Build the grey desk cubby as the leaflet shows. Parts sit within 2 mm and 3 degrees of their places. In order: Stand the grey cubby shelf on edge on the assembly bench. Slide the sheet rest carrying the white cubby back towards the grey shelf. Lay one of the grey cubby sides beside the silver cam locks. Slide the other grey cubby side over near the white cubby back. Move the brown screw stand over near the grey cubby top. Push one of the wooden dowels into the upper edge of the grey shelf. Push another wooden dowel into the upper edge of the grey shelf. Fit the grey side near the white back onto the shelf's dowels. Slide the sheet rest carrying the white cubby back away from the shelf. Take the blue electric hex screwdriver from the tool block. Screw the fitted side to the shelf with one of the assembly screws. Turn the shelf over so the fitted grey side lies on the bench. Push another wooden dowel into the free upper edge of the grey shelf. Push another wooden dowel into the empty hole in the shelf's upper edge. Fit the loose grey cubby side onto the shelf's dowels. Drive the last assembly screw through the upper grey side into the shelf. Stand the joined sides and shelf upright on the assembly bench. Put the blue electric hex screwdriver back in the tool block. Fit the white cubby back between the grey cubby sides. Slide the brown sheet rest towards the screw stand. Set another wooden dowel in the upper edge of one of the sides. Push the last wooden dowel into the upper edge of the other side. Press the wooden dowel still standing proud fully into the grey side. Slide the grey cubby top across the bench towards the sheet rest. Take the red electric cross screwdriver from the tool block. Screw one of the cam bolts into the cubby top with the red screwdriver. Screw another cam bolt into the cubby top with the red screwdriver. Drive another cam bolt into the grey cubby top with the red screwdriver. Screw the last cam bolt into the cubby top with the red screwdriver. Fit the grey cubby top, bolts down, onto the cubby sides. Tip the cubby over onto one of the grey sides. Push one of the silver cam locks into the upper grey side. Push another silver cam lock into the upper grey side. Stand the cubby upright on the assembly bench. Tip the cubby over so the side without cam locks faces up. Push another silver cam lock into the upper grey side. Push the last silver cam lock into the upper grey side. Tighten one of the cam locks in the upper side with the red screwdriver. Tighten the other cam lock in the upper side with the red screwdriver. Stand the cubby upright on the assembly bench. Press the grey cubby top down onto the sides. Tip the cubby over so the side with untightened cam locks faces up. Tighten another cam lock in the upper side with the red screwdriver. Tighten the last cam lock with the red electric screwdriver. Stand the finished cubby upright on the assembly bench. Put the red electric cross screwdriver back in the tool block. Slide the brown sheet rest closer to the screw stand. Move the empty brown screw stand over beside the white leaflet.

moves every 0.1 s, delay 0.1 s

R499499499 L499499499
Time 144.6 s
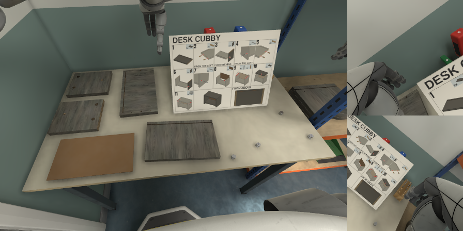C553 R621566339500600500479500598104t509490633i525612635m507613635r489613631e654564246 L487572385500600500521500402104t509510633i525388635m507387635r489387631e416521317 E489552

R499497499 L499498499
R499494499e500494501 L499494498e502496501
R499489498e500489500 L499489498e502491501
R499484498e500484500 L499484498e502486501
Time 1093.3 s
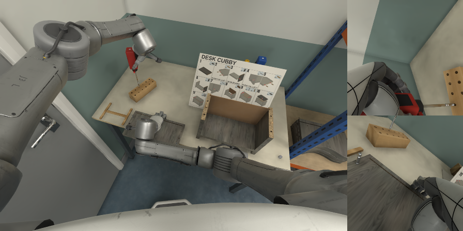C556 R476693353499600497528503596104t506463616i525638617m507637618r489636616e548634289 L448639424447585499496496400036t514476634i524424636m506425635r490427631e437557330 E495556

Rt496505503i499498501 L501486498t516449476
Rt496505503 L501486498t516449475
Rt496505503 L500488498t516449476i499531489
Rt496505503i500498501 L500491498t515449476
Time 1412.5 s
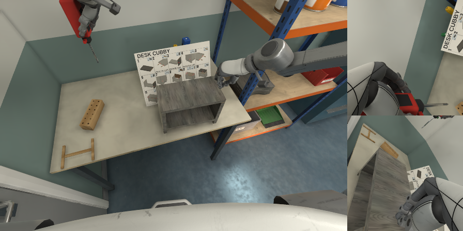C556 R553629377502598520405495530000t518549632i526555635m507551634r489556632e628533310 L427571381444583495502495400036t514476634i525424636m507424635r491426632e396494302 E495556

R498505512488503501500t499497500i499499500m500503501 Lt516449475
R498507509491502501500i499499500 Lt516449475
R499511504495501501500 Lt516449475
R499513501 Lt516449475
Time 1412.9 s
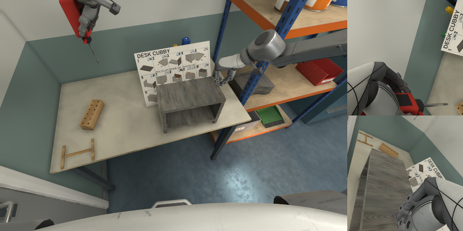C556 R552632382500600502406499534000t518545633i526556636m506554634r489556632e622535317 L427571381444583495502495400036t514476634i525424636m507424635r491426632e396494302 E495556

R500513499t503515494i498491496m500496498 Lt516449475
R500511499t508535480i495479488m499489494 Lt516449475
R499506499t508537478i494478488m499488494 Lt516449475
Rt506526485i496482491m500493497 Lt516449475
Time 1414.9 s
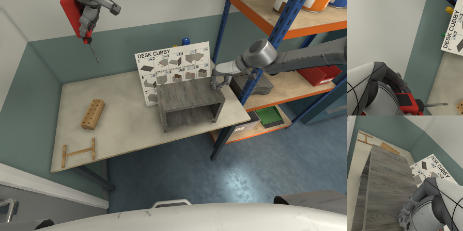C556 R551640385498600501406498535000t519549629i522556635m506543629r489555632e620544322 L427571382445583495502496400036t514476634i525424636m507424635r491426632e397495306 E495556

R504522496t499492501i501503502m501509505 Lt516449475
R505521494t499492502i501507503 Lt516449475
Rm500508504 Lt516449475i496532487
R506520496 Lt516449475
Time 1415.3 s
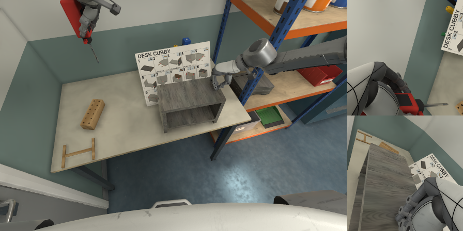C556 R551640385498600501406498535000t518543629i525551634m506550633r489555632e621544321 L427571382445583495502496400036t514476634i525424636m507424635r491426632e397495304 E495556

R506521496 Lt516449475i498532488
Rm500501501 Lt516449475i501531489r500508498
Lt516449475
Lt516449475i499532488
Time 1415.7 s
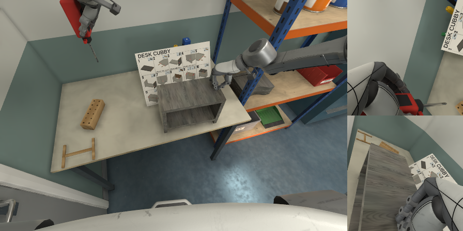C556 R551640385498600501406498535000t517540630i525550634m506553634r489555632e621544321 L427571382445583495502496400036t514476634i523423636m506424635r490426632e397495304 E495556

Lt516449475
Lt516449475
Lt516449475
Lt516449475
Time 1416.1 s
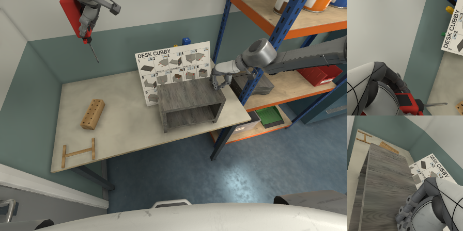C556 R551640385498600501406498535000t517540630i525550634m506553634r489555632e621544321 L427571382445583495502496400036t514476634i524423636m507424635r490426632e397495304 E495556

Lt516449475
Lt516449475
Lt516449475
Lt516449475
Lt516449475
Rt500501500 Lt516449475
Lt516449475
Lt516449475
Lt516449475
R502501501500500500500 Lt516449475
R503503499499500499500t499496500i504512503m501505501r500504500 Lt516449475
R503507497t497485502i505521505m501516502r500515501 Lt516449475
R504505494500500498500t496477502i503528503m500520500r500520500 Lt516449475
R503499494t497480502i501528502m500522500r500521499 Lt516449475
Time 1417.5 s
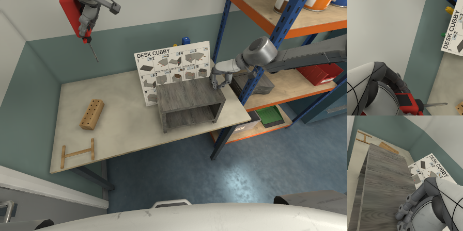C556 R551639384498600500406498535005t516536631i526556636m507559635r489560632e620542319 L427571381444583495502495400036t514476634i524423636m507424635r491426632e396494302 E495556

R499491496t498489501i501530500m500516500 Lt516449475
R498483499t499497501i499527496m500509500r500507500 Lt516449475m499513495
R498481494504499499500i498506497m500503500r500503500 Lt516449475
R499486484510498499500t500501501i498496499 Lt516449475
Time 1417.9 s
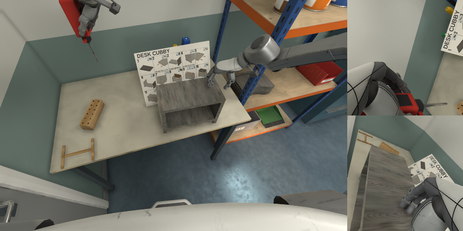C556 R552636383499600501406499535052t513517633i527588637m507581636r489581631e620539318 L427571381444583495502495400036t514476634i524423636m507424635r490426632e396494302 E495556

R500492476515497500500t500502500i499492500 Lt516449476r499509497
R501496472518497500500 Lt516449476
R501499472519496500500 Lt516449476
R500500473519496500500t500501500i500499500 Lt516449476
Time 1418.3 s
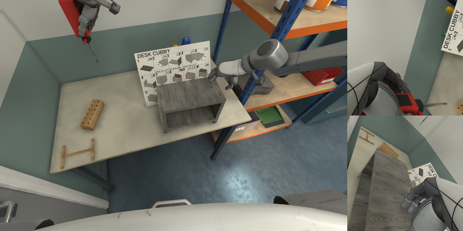C556 R552632376500598520405494531048t513518633i525583636m507582635r489582631e629536311 L427571381445583495502495400036t514476634i524423636m506424635r490426632e396494302 E495556

R499500474519496501500 Lt516449476r500508498
R499499473519496500500t500501501i500499500 Lt516449476
R500499473519496500500 Lt516449476
R499499473519496500500 Lt516449476
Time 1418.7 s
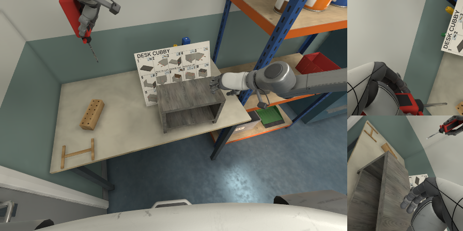C556 R552631366498589545404486523047t513519634i525582636m507582635r489582631e638543299 L427571381445583495502495400036t514476634i524423636m506424635r490426632e396494302 E495556

R500502473518496500500 Lt516449476
R501505473519496500500 Lt516449476
R504512474519496499500e510528476 Lt516449476
R507520476519497497500 Lt516449476
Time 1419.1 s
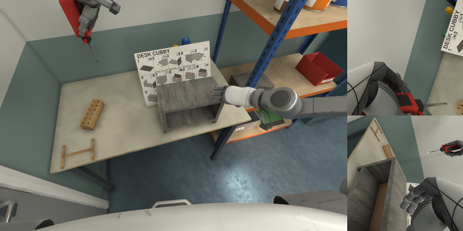C556 R552631357495574567403481513046t513520634i525582636m507582635r489582631e645554287 L427571381445583495502495400036t514476634i524423636m506424635r490426632e396494303 E495556

R508528479518497496500 Lt516449476
R509534482518497496500 Lt516449476
R508535488519496496500 Lt516449476
R507534494519495496500 Lt516449476
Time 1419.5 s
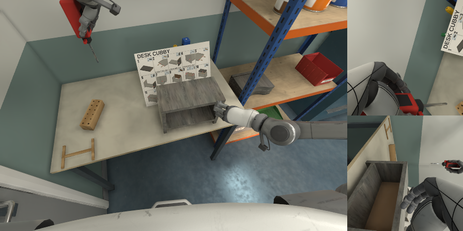C556 R556641349494554584402483504046t513520634i525582636m507582635r489582631e647565280 L427571381445583495502495400036t514476634i524423636m506424635r490426632e396495303 E495556

R506533499518495497500 Lt516449476
R505533501518495497500e487531510 Lt516449476
R504534501518495496500 Lt516449476
R504533502518495496500 Lt516449476
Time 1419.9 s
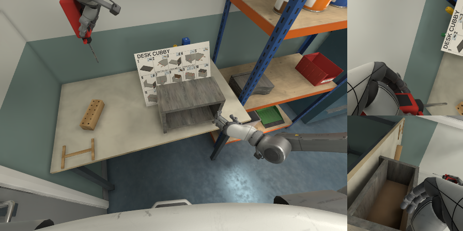C556 R559654349489529595401487493046t513520634i525582636m507582635r489582631e643578281 L427571381444583495502495400036t514476634i524423636m506424635r490426632e396495303 E495556

R505532502517495497500 Lt516449476
R505531502517495497500 Lt516449476
R505529502516496497500 Lt516449476
R504525502514497497500 Lt516449476
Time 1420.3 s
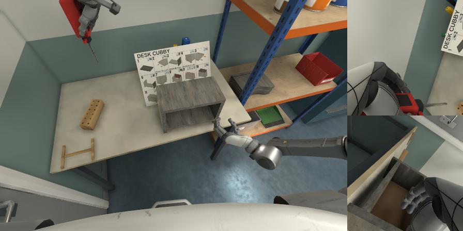C556 R560667350482505598402494483046t513520634i525582636m507582635r489582631e636591284 L427571381444583495502495400036t514476634i524423636m506424635r490426632e396494303 E495556

R503519502511497497500 Lt516449476
R502514501508498498500 Lt516449476
R501508500504499499500 Lt516449476m500513496
R499503499 Lt516449476
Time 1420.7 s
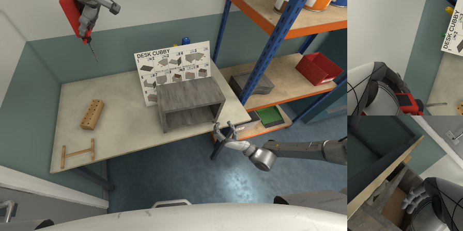C556 R562675351477489597403501477046t513520634i525582636m507582635r489582631e629601285 L427571381444583495502495400036t514476634i524423636m506424635r490426632e396494302 E495556

Lt516449476
Lt516449476
Lt516449476
R497496507501500500500 Lt516449476
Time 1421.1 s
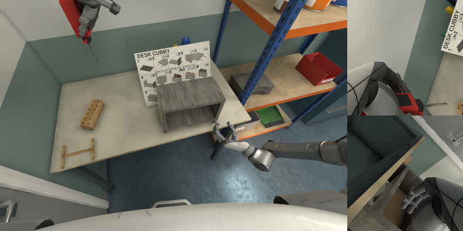C556 R562676351477488597403501477046t513520634i525582636m507582635r489582631e629602285 L427571381444583495502495400036t514476634i524423636m507424635r490426632e396494303 E495556

R492493518501501501500 Lt516449476
R489490528501501501500 Lt516449476
R488490531 Lt516449476
R489491531501500500500 Lt516449476
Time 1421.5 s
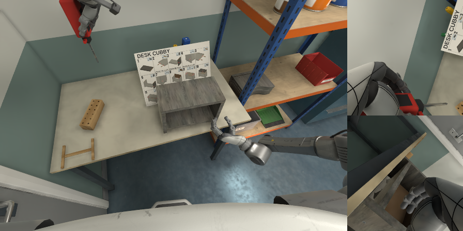C556 R559673360478486597402501478046t513520634i525582636m507582635r489582631e627602288 L427571381444583495502495400036t514476634i524423636m507424635r490426632e396494303 E495556

R491492530 Lt516449476
R493494526 Lt516449476
R495495521 Lt516449476
R495496516 Lt516449476
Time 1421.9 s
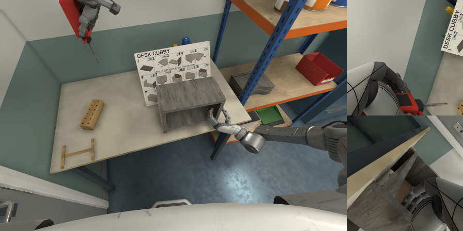C556 R556671372478485596403501478046t513520634i525582636m507582635r489582631e622602295 L427571381444583495502495400036t514476634i524423636m507424635r490426632e396494302 E495556

R496497512 Lt516449476r499509497
R498497507 Lt516449476
Lt516449476
Lt516449476
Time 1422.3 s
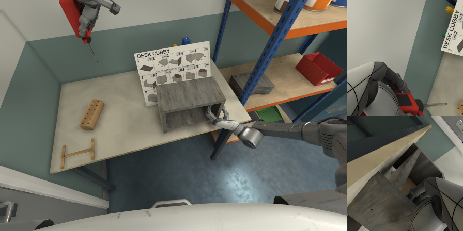C556 R554670377478486596402501478046t513520634i525582636m507582635r489582631e620602298 L427571381444583495502495400036t514476634i524423636m507424635r490426631e396494302 E495556

Lt516449476
Lt516449476r500508498
R499499499 Lt516449476
Rt500503500i500497500m500497500r500498500 Lt516449476
Rt501505500i500494500m500495500r500495500 Lt516449476
Rt501505500i500494500m500495500 Lt516449476
Rt501505500i500494500m500495500r500495500 Lt516449476
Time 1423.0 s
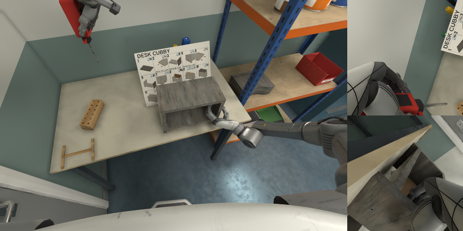C556 R554670377478486597402501478041t514522634i525579636m507579635r489580631e620602298 L427571381444583495502495400036t514476634i524423636m507424635r490426632e396494302 E495556

Rt501504500i500494500m500495500r500496500 Lt516449476
Rt501504500i500494500m500495500r500495500 Lt516449476
Rt501504500i500493500m500495500r500496500 Lt516449476
Rt501505500i500493500m500495500r500496500 Lt516449476
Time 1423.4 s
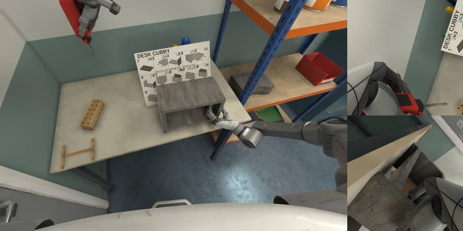C556 R554670377478486597402500478028t515527634i525571636m507573635r489574631e620602298 L427571381444583495502495400036t514476634i524423636m507424635r490426632e396494302 E495556

Rt501505500i500493500m500495500r500496500 Lt516449476
Rt501504500i500493500m500495500r500496500 Lt516449476
Rt500502500i500493500m500494500r500496500 Lt516449476
Rt500499500i500498499m500494500r500496500 Lt516449476
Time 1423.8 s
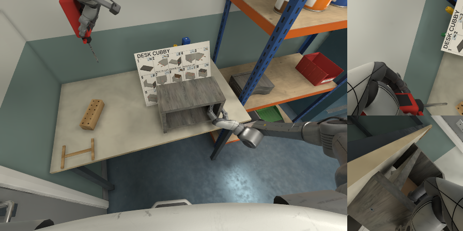C556 R554670377478486597402501478017t515532635i525564636m507567636r489569631e620602298 L427571381444583495502495400036t514476634i524423636m507424635r490426632e396494302 E495556

Rm500494500r500496500 Lt516449476
Rt501506499i499493498m500499499r500495500 Lt516449476
Rt503531489i496480493m499493496r500493500 Lt516449476
Rt507550474i494469485m499487492r500491500 Lt515449476
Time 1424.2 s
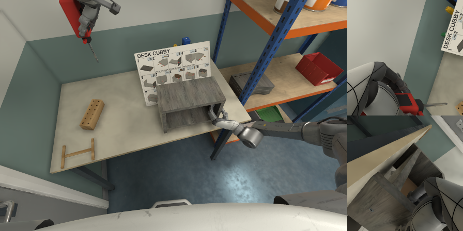C556 R554670377478486596402500478015t515531635i526562636m507562636r489564631e620602298 L427571381445583495502495400036t514476634i524423636m507424635r490426632e396494302 E495556

Rt510558462i493463479m499482490r500491496 Lt515449476
Rt509556462i493463478r500489495 Lt515449476
Rt509556462r500488495 Lt515449476
Rt509556463r500490496 Lt515449476
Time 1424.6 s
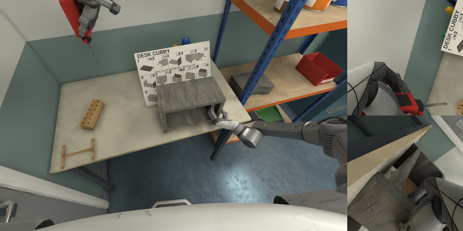C556 R554670377478486596403501478011t516534634i525561636m507562635r489562632e620602298 L427571381444583495502495400036t514476634i524423636m507424635r490426632e396494302 E495556

Rt509556463 Lt515449476
R498495499500500499500t509556463r501489495 Lt515449476
R493485498501500495500t509556463 Lt515449476
R488473497503500490500t509556463 Lt515449476
R484464497504500488500t509556463 Lt515449476
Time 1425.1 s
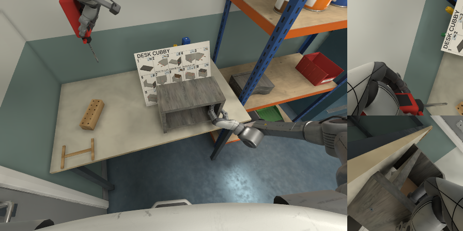C556 R554669376478487597403503478011t516534634i526561636m507561635r489561632e621600297 L427571381444583495502495400036t514476634i524423636m507424635r490426632e396494302 E495556

R482462496504500487500t509556463 Lt515449476
R481464495503500487500t509556463 Lt515449476
R480466495503500487500t509556463 Lt515449476
R479468496504499487500t509556463m498483491 Lt515449476
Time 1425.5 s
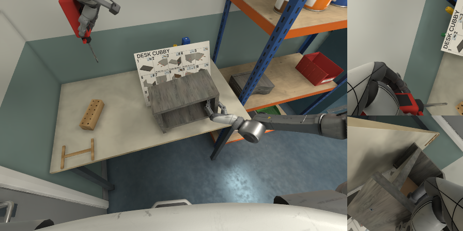C556 R547655375476487596405522479011t516534634i526561636m507562635r489561632e629589297 L427571381444583495502495400036t514476634i524423636m507424635r490426632e396494302 E495556

R478469495504499487500t509556463 Lt515449476
R478471494503500487500t509556463i492463479 Lt515449476
R476472494503500487500t509556463 Lt515449476
R475473494504500487500t509556463 Lt515450476
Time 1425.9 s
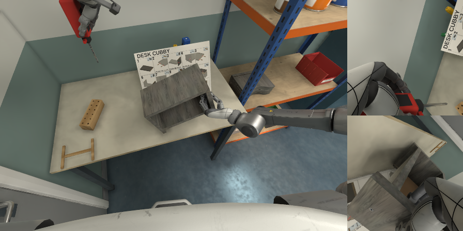C556 R539644373473488595411540480011t516534634i526561636m507562635r489561632e632584295 L427571381444583495502495400036t514476634i524423636m507424635r490426632e396494302 E495556

R474474493504500488500t509556463i492463478e497520489 Lt515450476
R473475492504500488500t509556463e494516496 Lt515449476
R471476493504499488500t509556463e490498516 Lt515449476
R471478493504500488500t509556463e486481534 Lt515449476
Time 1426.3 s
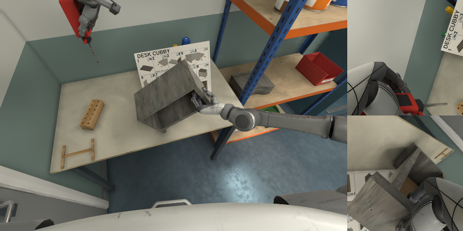C556 R529634371471489595419556482011t516534634i526561636m507562635r489562632e632590292 L427571381444583495502495400036t514476634i524423636m507424635r490426632e396494302 E495556

R471480493504500487500t509556463r499488495e480474542 Lt515450476
R470482493503501487500t509556463e476474543 Lt515450476
R470483492503501487500t509556463e472478540 Lt515450476
R469484492503500487500t509556463i492463479e468482538 Lt515449476
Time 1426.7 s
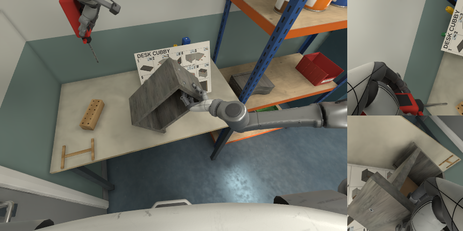C556 R517627368468490594431570484011t516534634i526561636m507562635r488562632e626580306 L427571381444583495502495400036t514476634i524423636m507424635r490426632e396494302 E495556

R468486492503500487500t509556463r501488494e465485536 Lt515449476
R467487492503500487500t509556463e461487535 Lt515450476
R467489492503500487500t509556463e458490532 Lt515450476
R467491492503500488500t509556463i492463478r500489495e456492529 Lt515450476
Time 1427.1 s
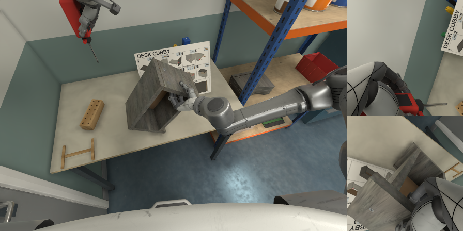C556 R504621365466492594446583487011t516534634i526561637m507562635r489562631e612573321 L427571381444583495502495400036t514476634i524423636m507424635r490426632e396494302 E495556

R467492491503500488500t509556463e453492527 Lt515449476
R467494492503501488500t509556463e451492525 Lt515449476
R467495492503501488500t508556463 Lt515450476
R467497492503501488500t508556463 Lt515450476
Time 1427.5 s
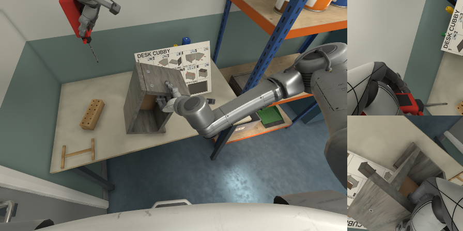C556 R490619362465495593462592491011t516534634i526561637m507562635r488562631e594570332 L427571381445583495502495400036t514476634i524423636m507424635r490426632e397494302 E495556

R467498492503500488500t508556463 Lt515450476
R469499493503501489500t508556463m499483492r500489495 Lt515449476
R472499494503501490500t508556464 Lt515449476
R478498494502501493500t508555463 Lt515450476
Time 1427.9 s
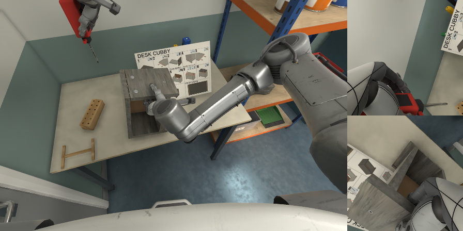C556 R477620359464497593480598495011t516535634i526561637m508562635r488563631e573568338 L428571381445583495502495400036t514476634i524423636m507424635r490426632e397494302 E495556

R483497493501500495500t509556463m495481490r500491496 Lt515450476
R488496493501500497500t509556462i491463478 Lt515450476
R489497495502500497500t509556463 Lt515449476
R489498496502500498500t509556462 Lt515449476
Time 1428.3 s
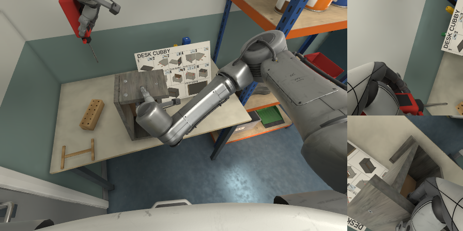C556 R469621356464500593491600497011t516535634i526561636m504563636r488565632e560567339 L428571381445583495502495400036t514476634i524423636m507424635r490426632e397494301 E495556

R489499496502500498500t509556463r501492497 Lt515450476
R490499496501500497500t509556463 Lt515450476
R491499496501499497500t509556463 Lt515450476
R491499497501499497500t509555463 Lt515449476
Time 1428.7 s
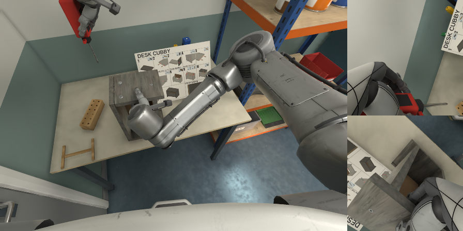C556 R464622356464500593497600499011t516535634i526562637m502563636r488564631e553568339 L428571381445583495502495400036t514476634i524423636m507424635r490426632e397494302 E495556

R493500496501500498500t509555462i491461477 Lt515449476
R496500497501500499500t509556462 Lt515450476
Rt509556463 Lt515450476
Rt509556463 Lt515450476
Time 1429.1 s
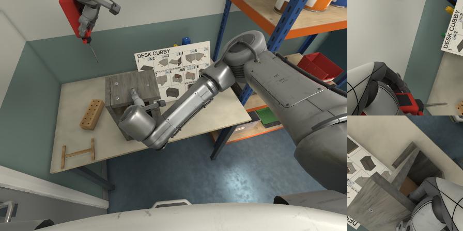C556 R461622355464500593500600500011t516535634i526562637m502562635r488563631e548568339 L427571381445583495502495400036t514476634i524423636m507424635r490426632e397494302 E495556

Rt509556463 Lt515449476
Rt509556463 Lt515449476
Rt509556463 Lt515450476
Rt508556463 Lt515448474i498533487m499514495r500509497
